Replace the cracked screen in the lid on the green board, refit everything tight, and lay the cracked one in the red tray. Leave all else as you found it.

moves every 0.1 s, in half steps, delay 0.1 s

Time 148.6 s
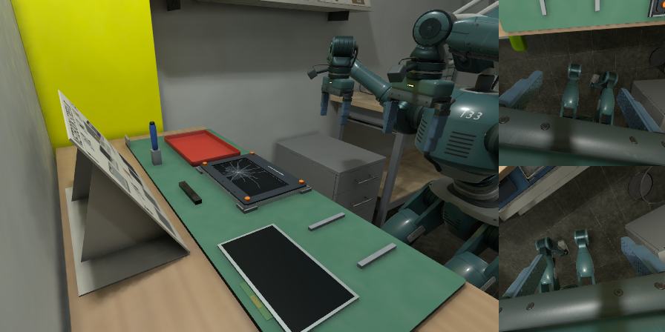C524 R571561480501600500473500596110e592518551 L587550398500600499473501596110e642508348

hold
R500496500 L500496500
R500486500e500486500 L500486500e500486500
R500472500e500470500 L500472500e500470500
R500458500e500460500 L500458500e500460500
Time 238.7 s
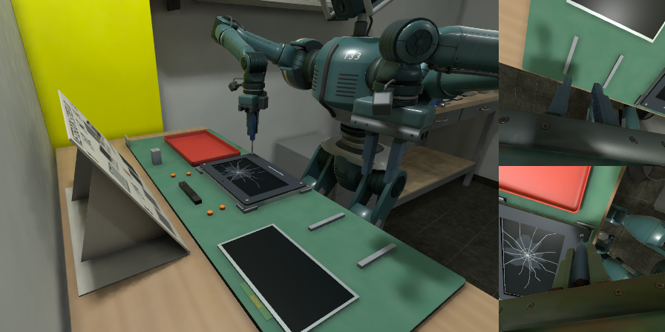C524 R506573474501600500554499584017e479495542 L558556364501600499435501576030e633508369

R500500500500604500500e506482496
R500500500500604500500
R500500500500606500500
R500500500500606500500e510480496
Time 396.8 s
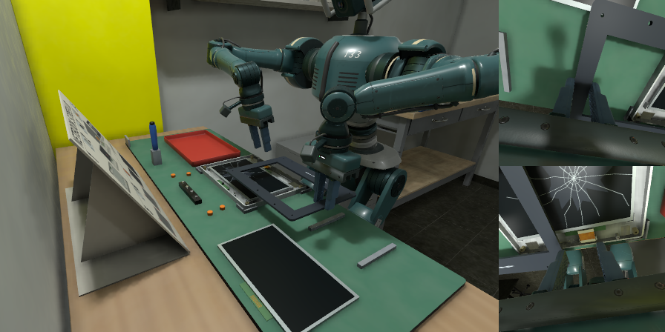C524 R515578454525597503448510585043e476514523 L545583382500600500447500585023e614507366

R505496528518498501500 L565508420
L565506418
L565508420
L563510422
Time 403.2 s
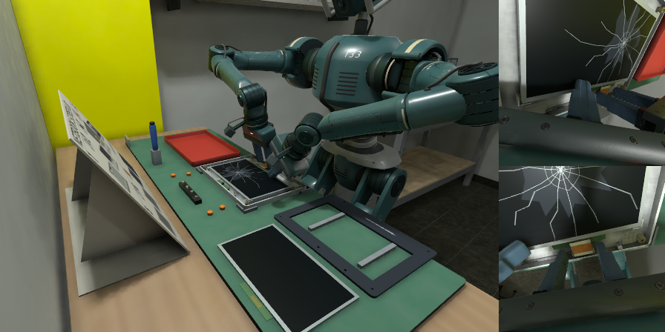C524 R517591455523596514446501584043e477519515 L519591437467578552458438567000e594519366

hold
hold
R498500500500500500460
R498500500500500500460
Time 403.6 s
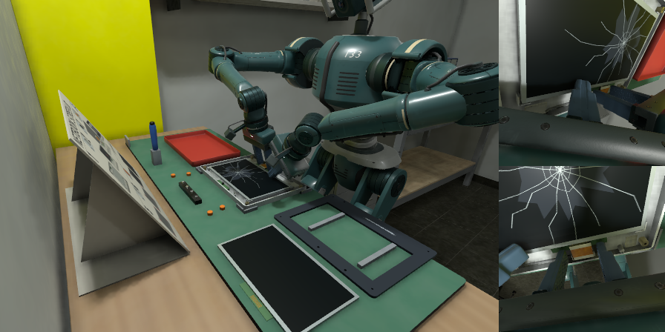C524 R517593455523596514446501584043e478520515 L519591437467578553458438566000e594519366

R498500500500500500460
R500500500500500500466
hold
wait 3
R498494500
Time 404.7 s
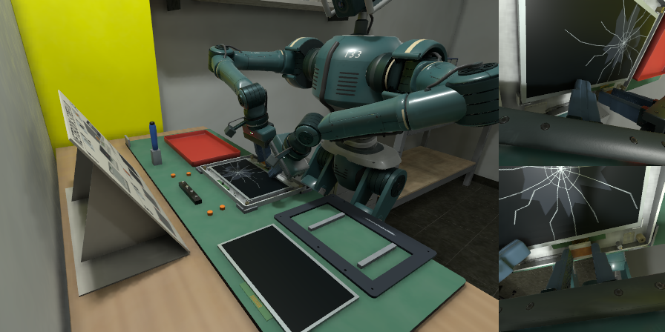C524 R517590455523596514446501584028e477519515 L519591437467578553458438566000e594519366

R498498500
hold
hold
R498496500 L498494500
R498488502 L500478500498500498500
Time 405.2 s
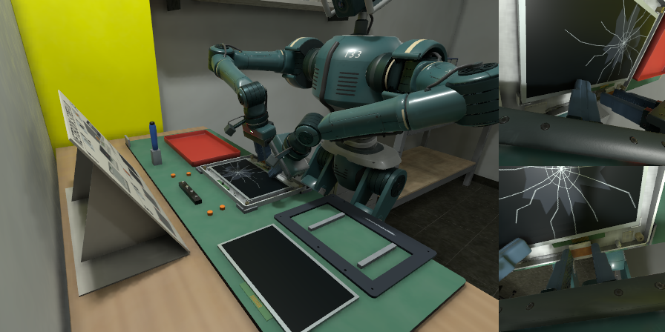C524 R517590455523596514446501584028e477518516 L519591437467579552458438566000e594519366

R493478516 L504464494492500496500
R483472537 L511464484486500492500
R470482563 L517468471480500487500e502454504
R461496583 L521470459477500485540e508452504
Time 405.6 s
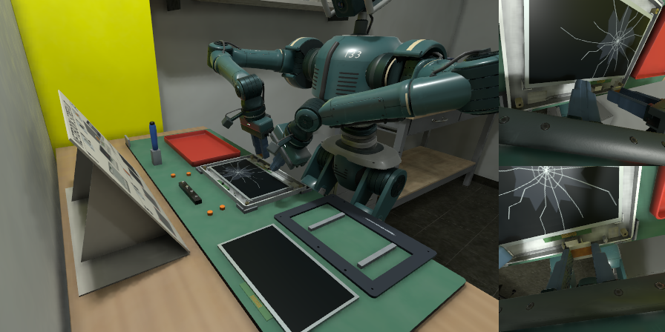C524 R513585462523596514446501584028e475515525 L521583433472585544455448572000e595512367

R455506594 L526474453475500485540
R457510593 L530480449475500485540
R461518587 L530484447475500485540
R466526573e508506574 L530486445475500483540
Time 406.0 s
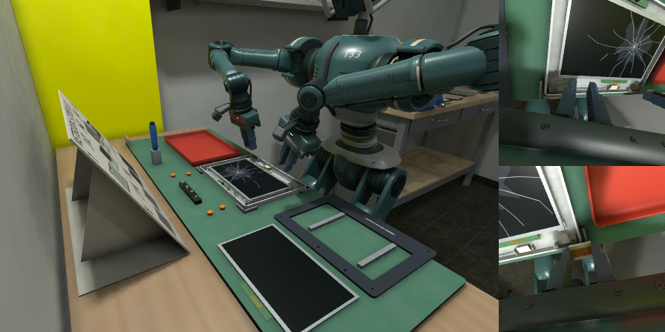C524 R503587482523596514446501584028e474517547 L527578422482594528450467580026e599505367

R476530549e508506548 L530486445475502483540e508470506
R487530526 L528484445475502485540
R494530512 L528484447475500485540
R498526504 L528488451477500485540
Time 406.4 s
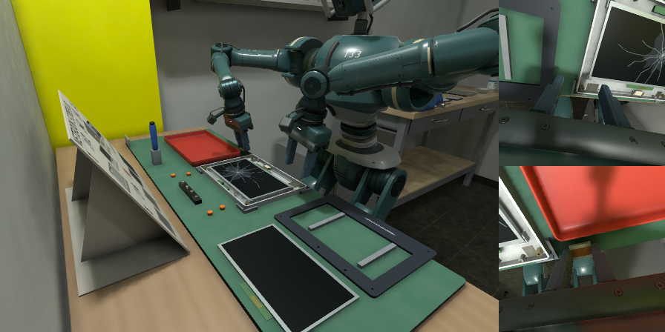C524 R500593489523596514446500584028e475518553 L533575412492599512448485584057e600500368

R500514498 L523490459482500489534
L517494471488500492500
L509496484494500494500
R500500500
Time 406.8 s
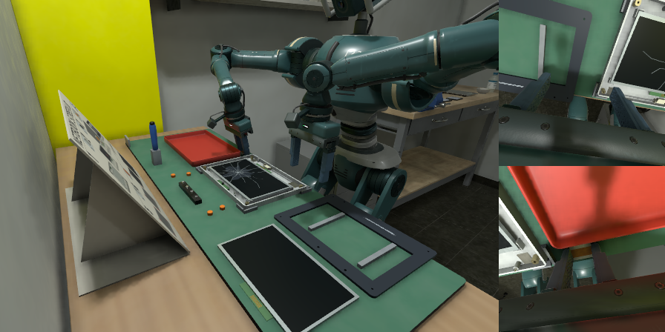C524 R500595489523596514446500584028e475520553 L538573403500600500447500585096e602498369

L498500500498500500500
hold
hold
R500500500500500500518
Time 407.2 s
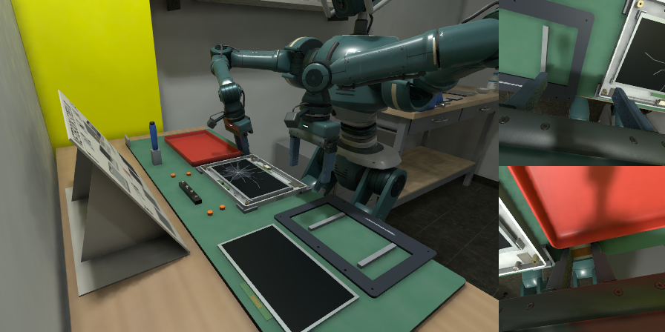C524 R500595489523596514446500584028e475520553 L537573403500600499447501585096e602497369

hold
hold
hold
hold
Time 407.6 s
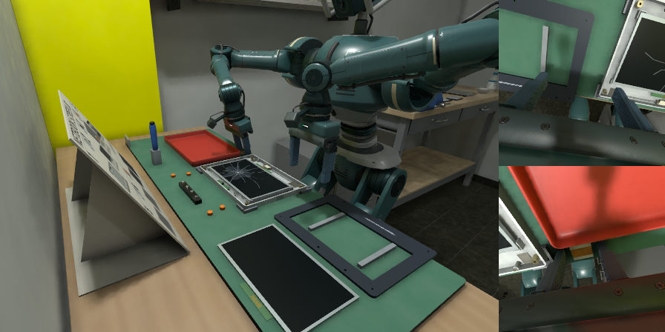C524 R500595489523596514446500584046e475520553 L537573403500600499447501585096e602497369

hold
R500482500
R500466498500500500540
R505460484496500504540
R513464468494500508540
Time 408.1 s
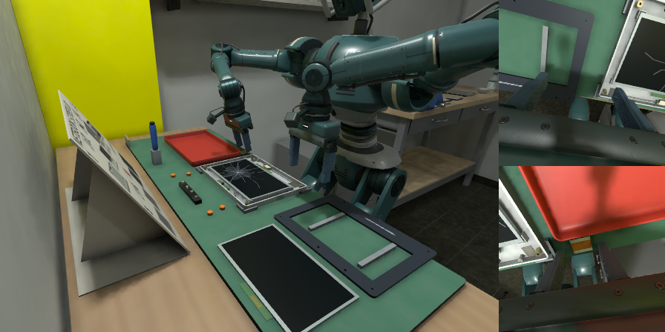C524 R500589488521597513446501584057e475517553 L537573404500600499447501585096e602497369

R526474441494500510538
R535484417492500514500e491480418
R539494407491500516500e497482402
R541498405489500516500e505488398
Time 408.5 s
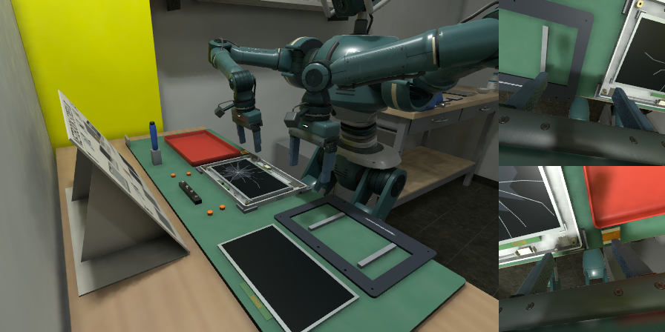C524 R506585475513599508446500584089e474514543 L537573403500600499447501585096e602497369

R537502411490500514500e509494406
R533504423490500512500e513498418
R526508443492500508500e512500442
R517510461494500506500
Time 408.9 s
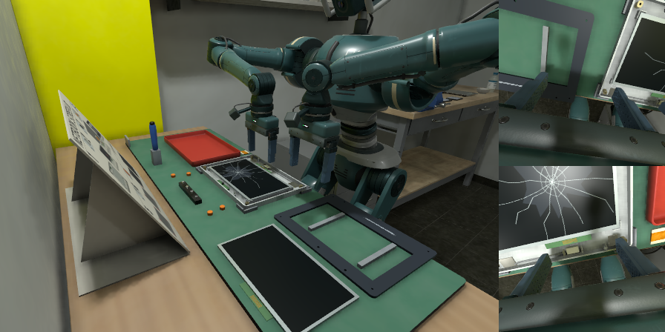C524 R515586455503600501446500584095e477513519 L537573403500600499447501585096e602497369

R507506480
hold
hold
hold
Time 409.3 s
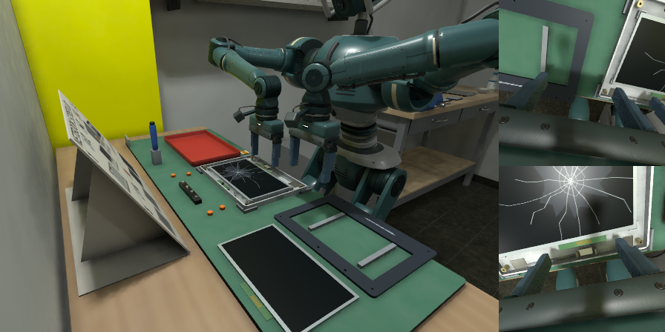C524 R516587453501600500446501584095e478513516 L537573403500600499447501585096e602497369

R502522502
R502540504
R502538502
R500524500
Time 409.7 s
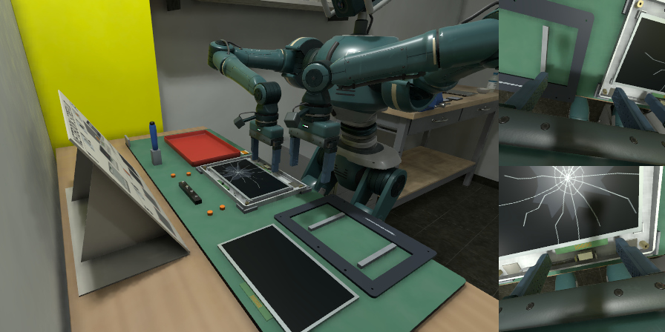C524 R516593453502600500446501584095e478516515 L537573403500600499447501585096e602497369

R500512500
hold
hold
R500500500500500500460
R500500500500500500460
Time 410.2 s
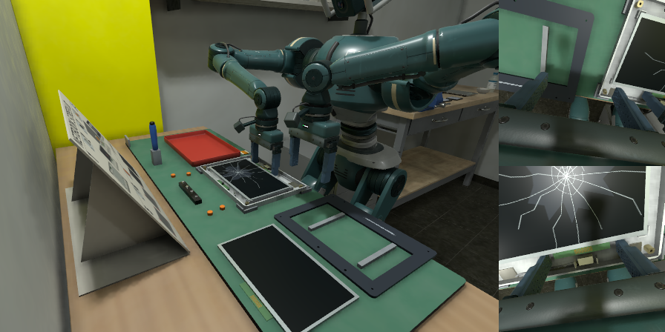C524 R516595453501600500446501584095e478517515 L537573403500600499447501585096e602497369

R500500500500500500460
R500500500500500500460
R500500500500500500490
R500500500500500500490
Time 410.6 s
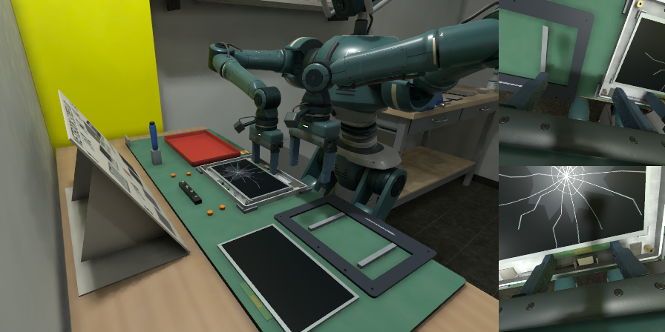C524 R516595453501600500446501584079e478517515 L537573403500600499447501585096e602497369

R500500500500500500490
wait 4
R500494500498500502500
R500488500496500506500
R500484500496500506500
R500484500496500506500
R500480498496500506500
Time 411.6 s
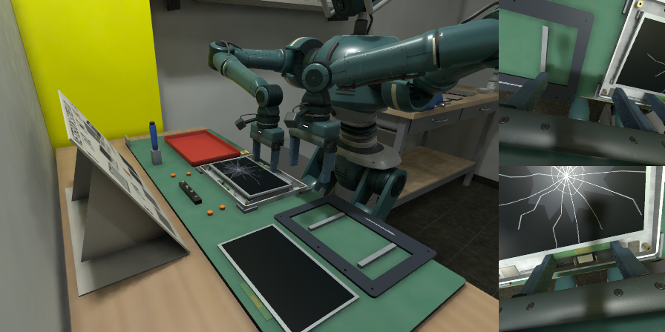C524 R516593453498600498446501584079e478515516 L537573403500600499447501585096e602497369

R500474498496500506500
R500472500496500504500
R500476502496500504500
R500486500
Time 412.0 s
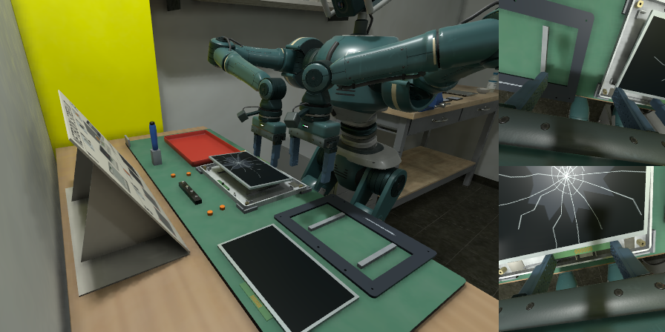C524 R516588453495600496446501584079e478512516 L537573403500600499447500585096e602497369

R498494498
hold
hold
hold
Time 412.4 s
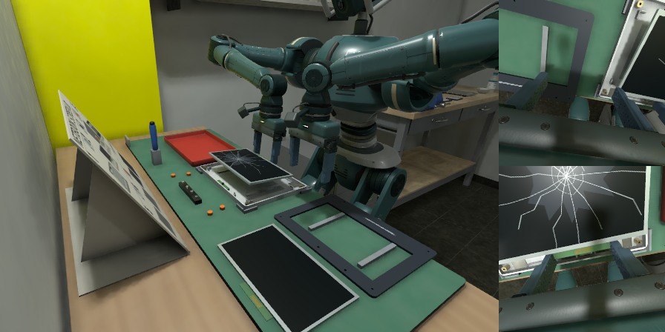C524 R516586453494600495446501584079e478511516 L537573403500600499447501585096e602497369

B499502498
B499509493
L502500500 B500518486
B500523481
B500523480
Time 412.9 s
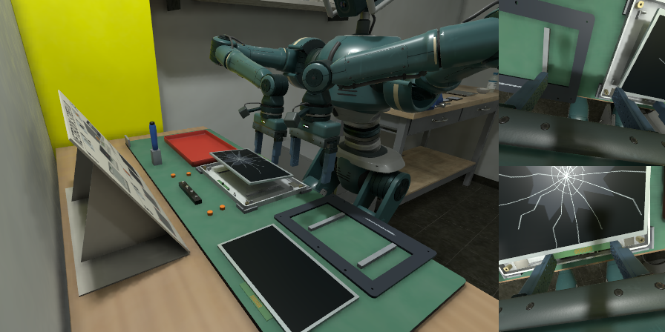C524 R518586451494600495449501586079e482511515 L538573401500600499449501586096e601497363

B500519485
B500510492
hold
hold
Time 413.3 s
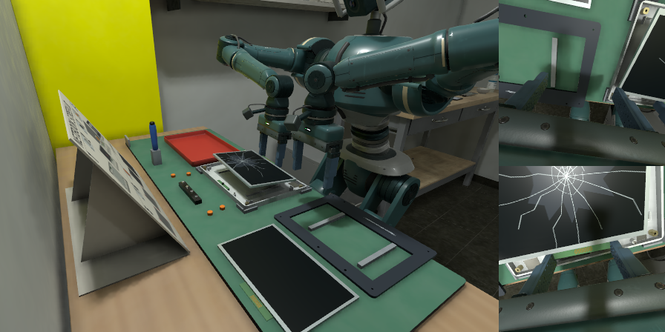C524 R520586448494600496452501588079e486511514 L538573397500600500453500588096e600497359

hold
hold
hold
hold
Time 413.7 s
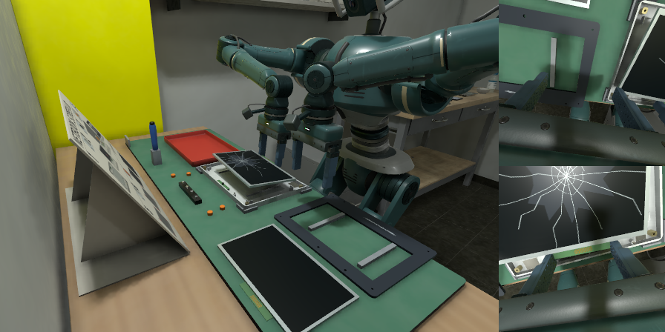C524 R520586449494600496452501588079e486511514 L537573398500600499453500588096e599497359

R487500518 L494502488500484500500
R471500539500498500500 L489504476500468500500
R458500555500498498500 L487504474500464500500
R452500564 L487504474500464500500
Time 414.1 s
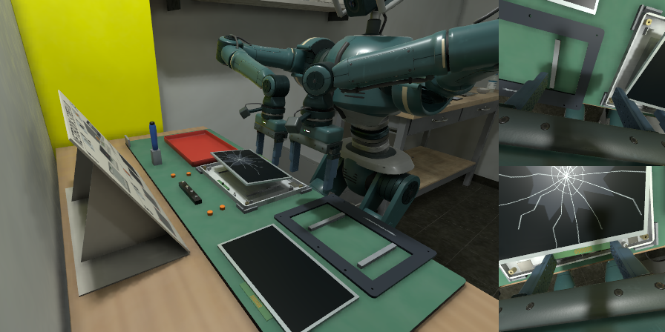C524 R515586454494600495451501587079e484511524 L536574394500600499440500580096e600498359

R450500566502498498500 L485506472500462500500
R450500566 L485506474500462500500
R450500566502498498500 L487506474500464500500
R448500568 L487504474500464500500e496496502
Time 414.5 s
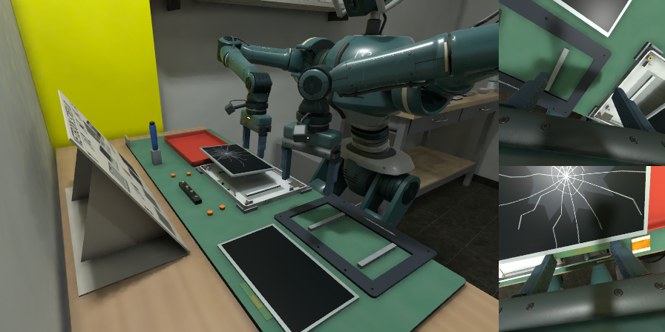C524 R504587468496600496450501586079e484512543 L533575389500600500420500560096e599499358

R448500568502498500500 L487504472500464500500
R450500568502498500500 L485504472498464500500
R450500568502500498500e524502569 L485506472498464500500
R448500566502500498500e526502565 L485504474500464500500
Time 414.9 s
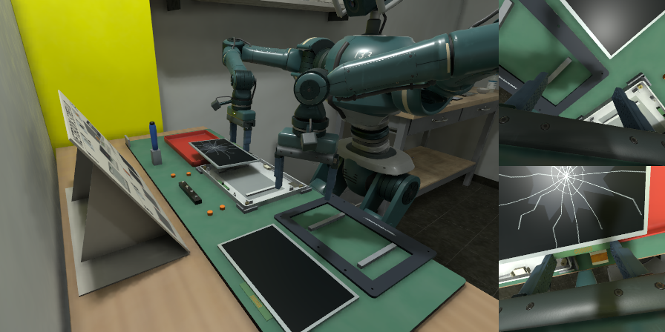C524 R494587482497600498448501586079e487513556 L530576384500600499408501539096e599499359

R448500566500498500500e530504563 L487504474500464500500
R448500568500498500500 L487504474500464500500
R450500568502498498500 L487504474500464500500e496516496
R450500566 L487504472500464500500e498520494
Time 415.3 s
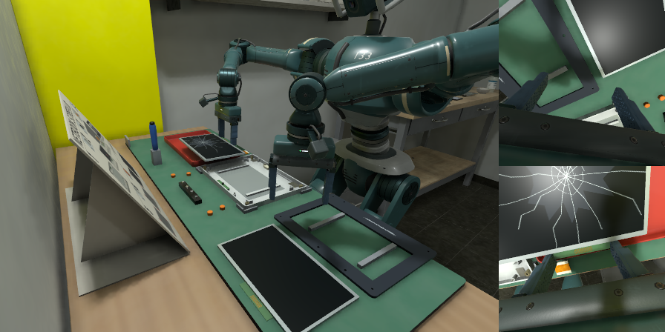C524 R482587496499600499447501585079e494514570 L527577378500600499401501512096e597500359

R452500562502498500500 L487506472500464500500e496510498
R456500558 L485504472498464500500
R464500547500500500500 L485504474498464500500
R475500533500500500500 L487506474500464500500
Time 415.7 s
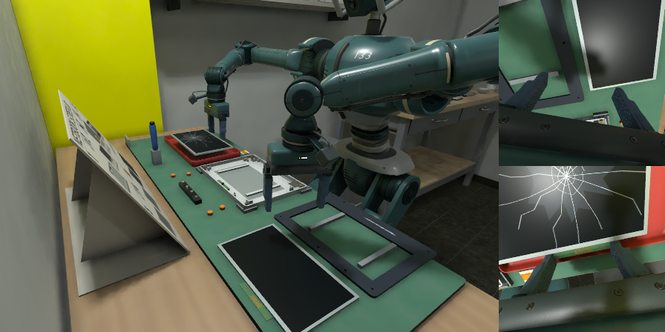C524 R472587510500600500446500584079e499516579 L524578372501600499401500485096e596502358

R487500516 L487506472500464502500
R496498504500500500500 L487504472500462502500
R500498500 L487504474500462500500
L485504474500464500500
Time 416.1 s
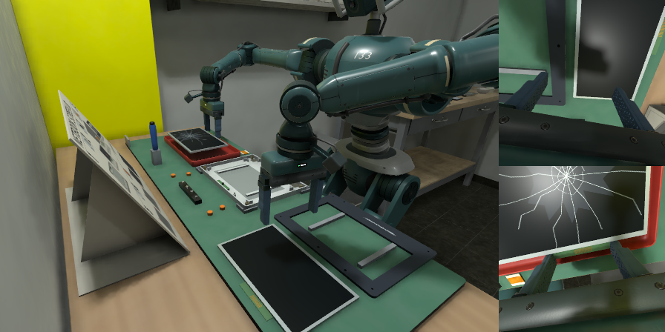C524 R468588515501600501446500584079e501517581 L521579365500600499411500455096e593503359

L485506474500464500500
L487504472500464500500
L487504472498464500500
L487504474498464500500e482496507
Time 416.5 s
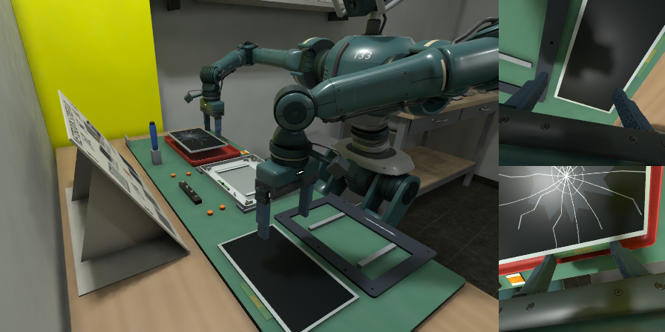C524 R468588515501600501446500584079e501517581 L518580360500600500424500435096e591504359

L485506474500464500500
L485504472500464500500
L487506472500464500500
L487504474500464500500
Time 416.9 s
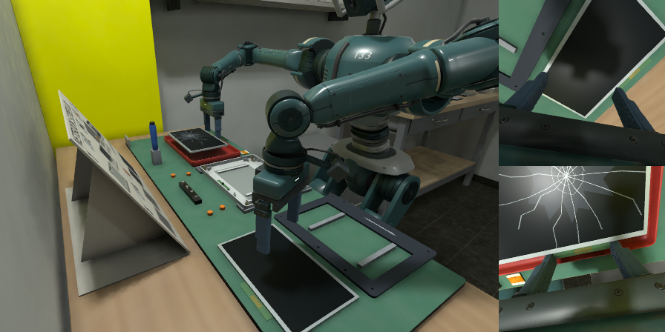C524 R468588515501600501446500584079e501517581 L515581354501600499448500414096e587505361

L485504474500464500500
L485504474498464500500
L487504472498464502500e488518500
L487506472500464502500e488522500
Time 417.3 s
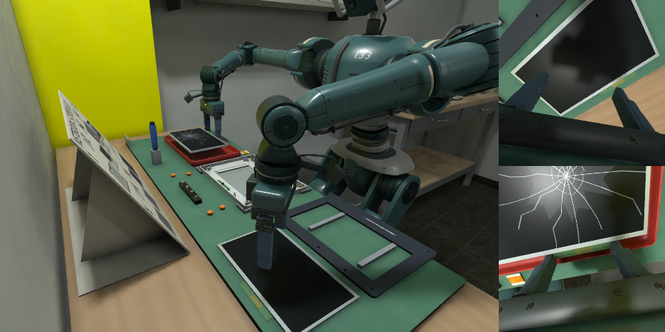C524 R468588515501600501446500584079e501517581 L512582349501600499470500405096e584506362

L489506472500462500500
L485506474500464500500
L485506474500464500500
L487506474500464500500
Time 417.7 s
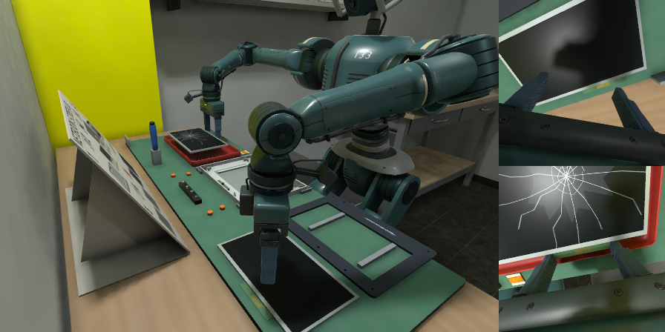C524 R468588515501600501446500584079e501517581 L509583342500600500501500400096e579511363

L487506472498464500500
L487506474500464500500
L485508474500464500500
L487510474500464500500
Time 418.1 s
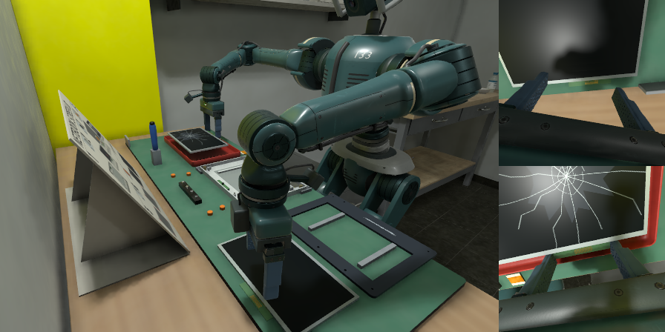C524 R468588515501600501446500584079e501517581 L506585337501600500529500404096e573515366

L487512478500464500500
L489514480498468500500
L494510488498480500500
hold
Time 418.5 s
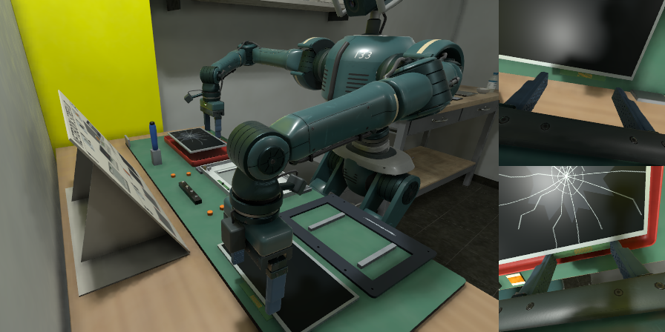C524 R468588515501600501446500584079e501517581 L504587332501600500552499414096e568519370

hold
R500506498500500498500
R502514496502500496500
R502522496
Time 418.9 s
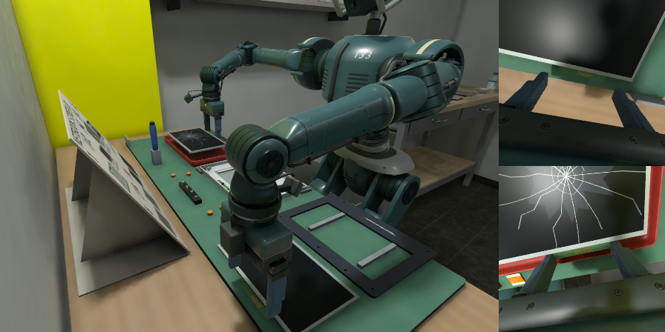C524 R468588515501600501446500584079e500517581 L503587332501600499553499415096e568519370

R500528498
R500526500
R500518500
hold
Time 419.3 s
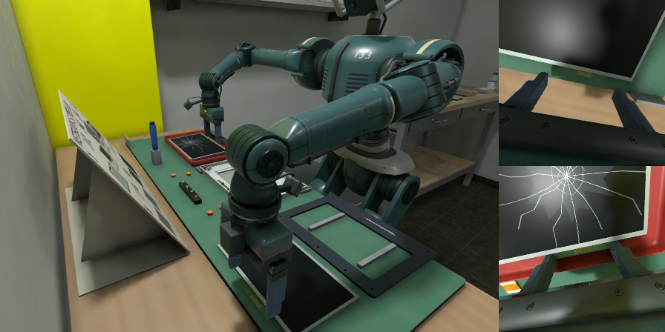C524 R469594514503600502446500584079e499518579 L503587332501600499553499415096e568519370

hold
hold
R500500500
R500500500500500500516
R500500500
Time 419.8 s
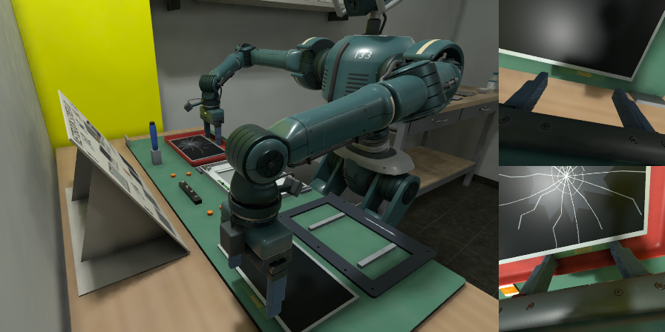C524 R469595514503600502446500584079e499518579 L503587332501600499553499415096e568519370

hold
hold
hold
hold
L500514500
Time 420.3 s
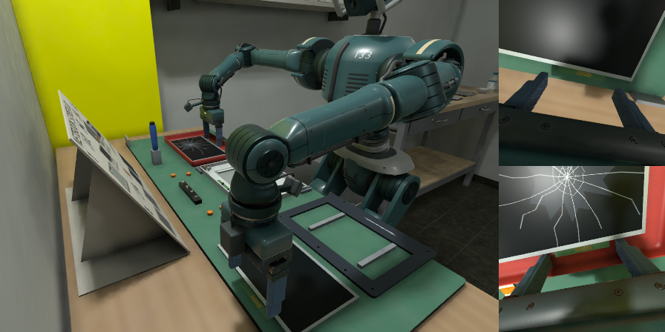C524 R469595514503600502446500584095e499518579 L503587332501600499553499415096e568519370

L500526500
L498530502
L498528500
L500526500
